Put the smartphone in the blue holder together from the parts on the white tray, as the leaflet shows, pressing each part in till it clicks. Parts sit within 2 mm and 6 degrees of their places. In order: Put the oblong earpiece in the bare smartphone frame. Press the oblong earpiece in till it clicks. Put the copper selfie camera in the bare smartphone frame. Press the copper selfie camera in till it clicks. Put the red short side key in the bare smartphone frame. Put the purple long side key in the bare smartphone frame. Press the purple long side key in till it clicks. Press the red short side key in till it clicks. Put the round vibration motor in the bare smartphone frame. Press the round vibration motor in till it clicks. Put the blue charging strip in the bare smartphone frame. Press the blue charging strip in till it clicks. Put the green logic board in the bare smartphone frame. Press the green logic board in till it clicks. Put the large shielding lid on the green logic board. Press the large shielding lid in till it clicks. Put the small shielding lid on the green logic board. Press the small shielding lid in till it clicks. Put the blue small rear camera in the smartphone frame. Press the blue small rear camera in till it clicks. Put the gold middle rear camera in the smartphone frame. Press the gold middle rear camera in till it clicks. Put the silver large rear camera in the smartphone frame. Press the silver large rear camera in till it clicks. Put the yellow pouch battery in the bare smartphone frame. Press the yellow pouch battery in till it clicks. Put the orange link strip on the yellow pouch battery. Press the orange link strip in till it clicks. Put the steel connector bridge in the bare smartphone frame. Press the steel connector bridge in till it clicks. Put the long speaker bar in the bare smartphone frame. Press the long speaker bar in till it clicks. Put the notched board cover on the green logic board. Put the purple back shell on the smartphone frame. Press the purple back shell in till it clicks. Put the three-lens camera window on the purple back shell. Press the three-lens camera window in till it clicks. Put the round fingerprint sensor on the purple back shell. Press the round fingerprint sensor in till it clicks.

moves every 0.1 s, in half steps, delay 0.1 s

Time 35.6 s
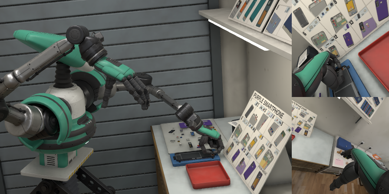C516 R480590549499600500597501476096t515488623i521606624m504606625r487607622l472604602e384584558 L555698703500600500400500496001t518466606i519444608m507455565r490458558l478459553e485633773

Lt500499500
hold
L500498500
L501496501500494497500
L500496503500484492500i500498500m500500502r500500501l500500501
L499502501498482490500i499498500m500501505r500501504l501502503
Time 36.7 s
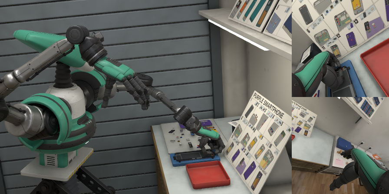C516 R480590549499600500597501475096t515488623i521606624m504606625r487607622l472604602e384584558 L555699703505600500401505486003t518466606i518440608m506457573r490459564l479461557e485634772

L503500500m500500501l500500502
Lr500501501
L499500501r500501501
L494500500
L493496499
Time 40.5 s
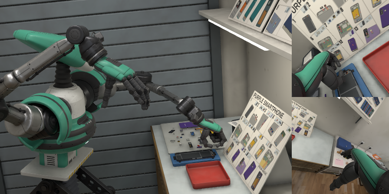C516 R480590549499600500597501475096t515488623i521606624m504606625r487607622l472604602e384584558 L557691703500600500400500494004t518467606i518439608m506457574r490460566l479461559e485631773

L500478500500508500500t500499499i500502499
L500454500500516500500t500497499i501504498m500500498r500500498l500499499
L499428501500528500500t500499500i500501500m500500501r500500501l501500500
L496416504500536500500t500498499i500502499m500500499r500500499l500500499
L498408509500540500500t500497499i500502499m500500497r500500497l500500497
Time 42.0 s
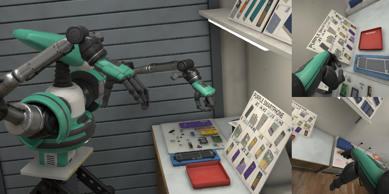C516 R480590549499600500597501476096t515488623i521606624m504606625r487607622l472604602e384584558 L552660727500600500431500573001t518465606i519441608m506457574r490460566l479461560e467621790

L497592524500542500500
L499594513500542500500
L500594508500540500500
L499590504501542499500
L499580501501540499500
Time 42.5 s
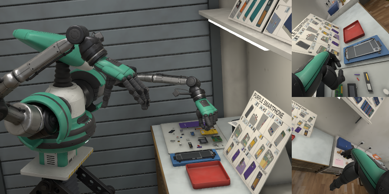C516 R480590549499600500597501475096t515488623i521606624m504606625r487607622l472604602e384584558 L551684732500600500461500592001t518465606i519441608m506457574r490460566l479461560e468626788

L499562501501534499500e526518480
L499544501500524500500e523510483
L501522501500512500500
hold
hold
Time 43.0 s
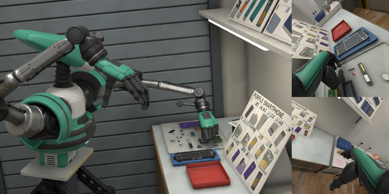C516 R480590549499600500597501475096t515488623i521606624m504606625r487607622l472604602e384584558 L551696732500600500483500598001t518465606i519441608m506457574r490460566l479461560e474630784

hold
hold
L500498500500494500500t500501500
L499494501500484500500
L496492502503474500500
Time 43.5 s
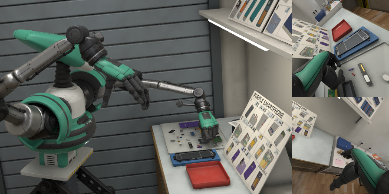C516 R480590549499600500597501475096t515488623i521606624m504606625r487607622l472604602e384584558 L551696732500600500480500598001t518465606i519441608m506457574r490460566l479461560e474630784

L494492503503466500500
L493494505501462501500
L492496506501460501500
L492498506501462501500
L492498506501462501500
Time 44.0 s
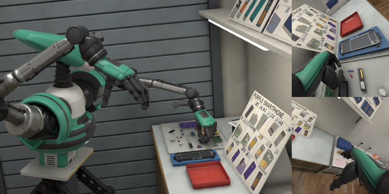C516 R480590549499600500597501476096t515488623i521606624m504606625r487607622l472604602e384584558 L550695734499600502451498587002t518466606i519441608m506457574r490460566l479461560e468627789

L489498509501462501500
L488498508501462501500
L488498508500462500500
L489500509501460501500
L489500509501460501500
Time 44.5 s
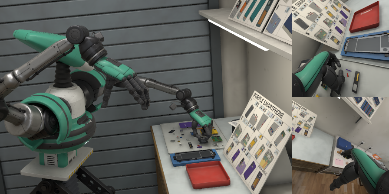C516 R480590549499600500597501476096t515488623i521606624m504606625r487607622l472604602e384584558 L547694736497600502425497566002t518466606i519441608m506457574r490460566l479461560e461625792

L490500508500462503500
L492502506500462503500
L492502506500462503500
L492502506501460501500
L493502505501460501500
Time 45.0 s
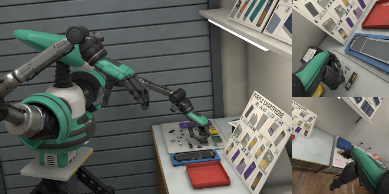C516 R480590549499600500597501476096t515488623i521606624m504606625r487607622l472604602e384584558 L545695738495600502407494537002t518466606i519441608m506457574r490460566l479461560e458624794

L495502506500460503500
L496504504500462503500
L497504503500462503500
L497506500500464503500
L499504501500468503500
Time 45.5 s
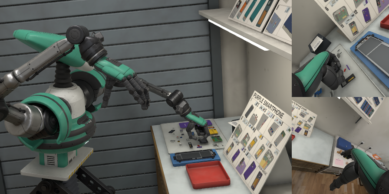C516 R480590549499600500597501475096t515488623i521606624m504606625r487607622l472604602e384584558 L543696739493600500400493503002t518466606i519441608m506457574r490460566l479461560e459625794

L499504501500476500500
L500502500500488500500
hold
hold
hold
L500512500
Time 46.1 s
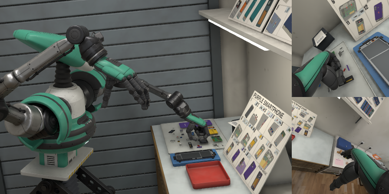C516 R480590549499600500597501475096t515488623i521606624m504606625r487607622l472604602e384584558 L543696739492600499401492489002t518466606i519441608m506457574r490460566l479461560e461625793

L500524500
L500528503501498501500
L500522503
L500516500
L500512500
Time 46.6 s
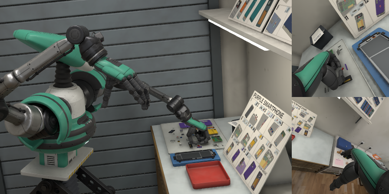C516 R480590549499600500597501476096t515488623i521606624m504606625r487607622l472604602e384584558 L543702739491600500401491488002t518466606i519441608m506457574r490460566l479461560e462627792

L500506500
hold
hold
hold
L499502501499498499500t500497500i500502500
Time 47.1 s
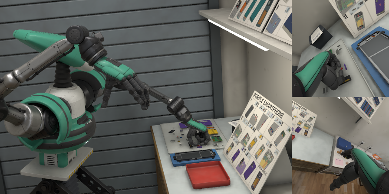C516 R480590549499600500597501475096t515488623i521606624m504606625r487607622l472604602e384584558 L543703739491600499401491488002t518466606i519441608m506457574r490460566l479461560e462627792

Lt500495500i500505500
hold
Li501505500
Li501504500
Lt500497500
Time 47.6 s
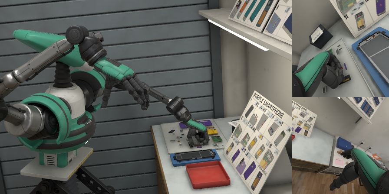C516 R480590549499600500597501475096t515488623i521606624m504606625r487607622l472604602e384584558 L543703739492600499401492488000t518462606i519447608m506457574r490460566l479461560e462627792

Lt500499499i500502499
Lt500497498i500503498m500500499r500499499l500500499
Lt500496498i500504498m500500497r500499498l500500498
L500500500r500500497l501500497
L500496500i501504498m500500497r500500498l501499498
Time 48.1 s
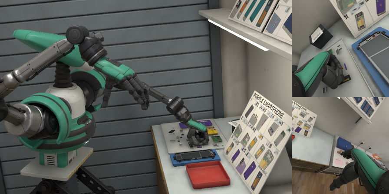C516 R480590549499600500597501475096t515488623i521606624m504606625r487607622l472604602e384584558 L543703739492600499401492488000t517462606i519448608m506457572r490459564l478461558e462627792

L501490501r499500498
L503484500l500499499
L503478500t501495498i501505497m500500499
L500478500
L500484500t501494497i501506496m500499498r500499498l500500499
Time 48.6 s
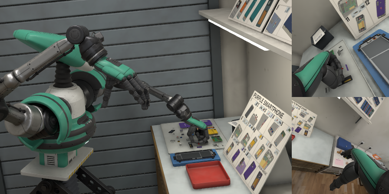C516 R480590549499600500597501476096t515488623i521606624m504606625r487607622l472604602e384584558 L544699739492600499401492488000t517461606i519448608m506457569r490459562l479460556e461626792

hold
Lt501493496i501508495m500500498r500499498l500500498
hold
L500498500500502500500t501491495i501509494m500500498r500499498l501499498
L500494500500508500500
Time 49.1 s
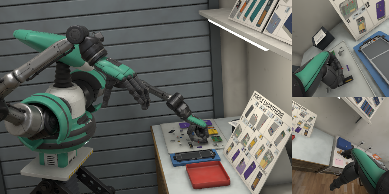C516 R480590549499600500597501475096t515488623i521606624m504606625r487607622l472604602e384584558 L544698739492600499401492488000t517462606i519448608m506456567r490458559l478460554e461626792

L500490500500518500500t501490495i500510494m500499498r500499498
L497488500500528500500t502489494i498510493l500500499
L496488499500536500500
L490488496500540500500t504488493i500511492m500500498r500500499l500500499
L488490495500540500500
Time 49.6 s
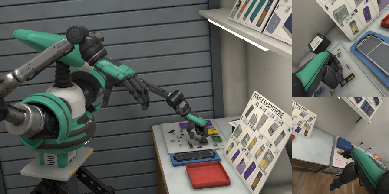C516 R480590549499600500597501475096t515488623i521606624m504606625r487607622l472604602e384584558 L543696739492600501401492509000t515462607i519448609m506455564r490457557l478459552e459625794

L483492492500540500500
L480492492500540500500
L478494491500542500500
L477496490499542499500
L476500491500540500500
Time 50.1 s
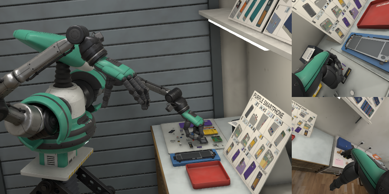C516 R480590549499600500597501475096t515488623i521606624m504606625r487607622l472604602e384584558 L538694737493600504411492544000t516461607i520448609m506455563r490458557l478459552e455623795

L473500491500540500500
L474500490500540500500
L476502491500540500500
L477504493500540500500
L477504493500542500500
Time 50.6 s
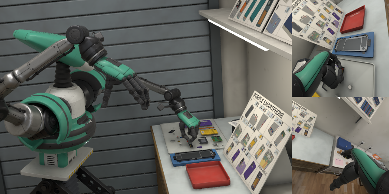C516 R480590549499600500597501476096t515488623i521606624m504606625r487607622l472604602e384584558 L532694735495600506431492572000t516461607i520448609m506455563r490458557l478459552e452622796

L480506492500542500500t506487493r500499499l500499499
L483508492500542500500
L487510494501540501500
L488510495501540501500
L491512498500540500500
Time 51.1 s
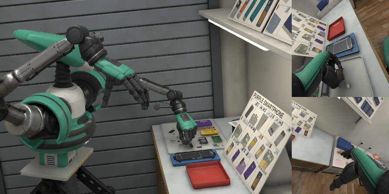C516 R480590549499600500597501475096t515488623i521606624m504606625r487607622l472604602e384584558 L528696733497600508461492592000t518461607i520448609m506455563r490457556l478458551e454623796

L494512497500540500500
L496512499500540500500
L499510499500540500500
L500508500500534500500e525504490
L500506500501524501500
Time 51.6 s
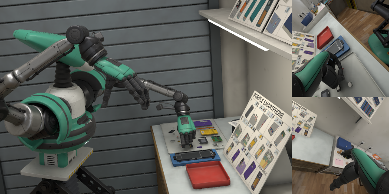C516 R480590549499600500597501475096t515488623i521606624m504606625r487607622l472604602e384584558 L527699733500600508496492600000t518461607i520448609m506455563r490457556l478458551e459625793

L500502500500512500500
hold
L500500500500500500500
hold
hold
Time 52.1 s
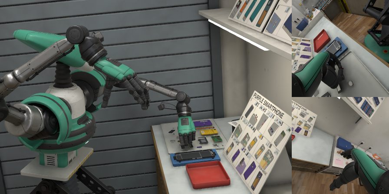C516 R480590549499600500597501475096t515488623i521606624m504606625r487607622l472604602e384584558 L526700732500600508504492600000t518461607i520448609m506455563r490457556l478458551e462626792

L500504500
L500510500
L500512500
L500510500
L500506500
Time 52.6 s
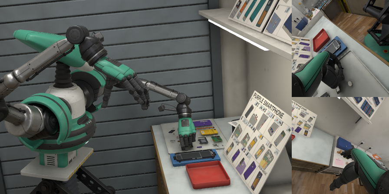C516 R480590549499600500597501475096t515488623i521606624m504606625r487607622l472604602e384584558 L527702732500600508504492600000t518461607i520448609m506455563r490457556l478458551e462626792

L500504500
hold
Lt502490494i501508495
Lt501497498i500503499
Lt500501500i500498502
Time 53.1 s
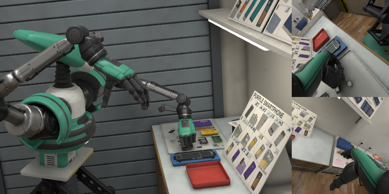C516 R480590549499600500597501476096t515488623i521606624m504606625r487607622l472604602e384584558 L527702732500600508504492600000t519462608i520450606m506455563r490457556l478458551e462626792

Li500497502
Lt500502500i500496502
Lt500503500i500496501
Lt500505500i500494500m500500502r500501501l500501501
Lt499502499i499495499m500501506r500500503l501503503
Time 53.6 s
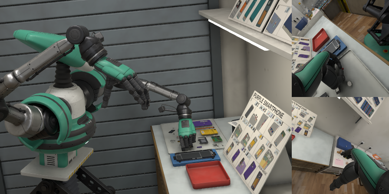C516 R480590549499600500597501475096t515488623i521606624m504606625r487607622l472604602e384584558 L527702732500600508504492600000t519465608i520445609m506455563r490457556l478458551e462626792

Lt499500499r500501505l501503504
Lt499498499i499499500m500500506r500503505l501501505
Lm500500506r500502505l500500503
L500498500r500501505l501501503
L500494500r500500502l500500502
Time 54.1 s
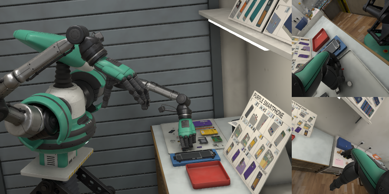C516 R480590549499600500597501475096t515488623i521606624m504606625r487607622l472604602e384584558 L527702732500600508504492600001t518465606i519441608m506456572r490460563l478461557e462626792

L500490500r500500502l500500502
L500486500m500500501
L500484500496490499500l500500501
L500480500492478500500
L500480503489470501500
